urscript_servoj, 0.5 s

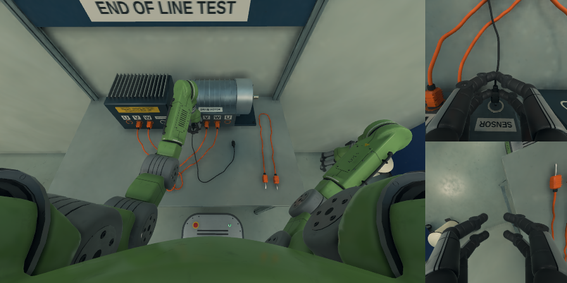R joints 49 -25 81 52 127 139 6, 340 -491 126, 0 0 -100, 30 95 0, 26, tips 18 -21 146, 18 21 146, -18 21 146, -18 -21 146. L joints -11 12 38 55 130 134 52, 559 102 79, -2 0 -100, -1 100 0, 0, tips 18 3 146, 18 -5 147, -18 -14 146, -18 11 146. Torso joints 796. Base. Head 0 61. Camera 99 -1 775, 49 0 -87, 0 -100 0
servoj([0.8486, -0.4364, 1.4217, 0.9064, 2.2142, 2.4232, 0.0969]) # right
rq_move(202) # right
set_thumb([0.018, -0.021, 0.146]) # right
set_index([0.018, 0.021, 0.146]) # right
set_middle([-0.018, 0.021, 0.146]) # right
set_ring([-0.018, -0.021, 0.146]) # right
servoj([-0.1932, 0.2048, 0.6654, 0.9636, 2.2753, 2.3463, 0.8989]) # left
rq_move(255) # left
set_thumb([0.018, 0.003, 0.146]) # left
set_index([0.018, -0.005, 0.147]) # left
set_middle([-0.018, -0.014, 0.146]) # left
set_ring([-0.018, 0.011, 0.146]) # left
set_torso([0.796])
set_base([0.000, 0.000, 0.0000])
set_head([0.0047, 1.0611])

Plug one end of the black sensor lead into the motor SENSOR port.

servoj([0.8435, -0.4267, 1.4160, 0.9000, 2.2131, 2.4220, 0.1023]) # right
set_thumb([0.018, -0.022, 0.147]) # right
set_index([0.018, 0.022, 0.147]) # right
set_middle([-0.018, 0.022, 0.147]) # right
set_ring([-0.018, -0.022, 0.146]) # right
servoj([-0.1844, 0.3090, 0.5916, 0.8991, 2.3153, 2.2872, 0.9305]) # left
set_thumb([0.018, -0.028, 0.122]) # left
set_index([0.018, 0.039, 0.109]) # left
set_middle([-0.018, 0.031, 0.114]) # left
set_ring([-0.018, -0.032, 0.113]) # left
set_base([0.000, 0.000, 0.0002])
set_head([0.0059, 1.0603])
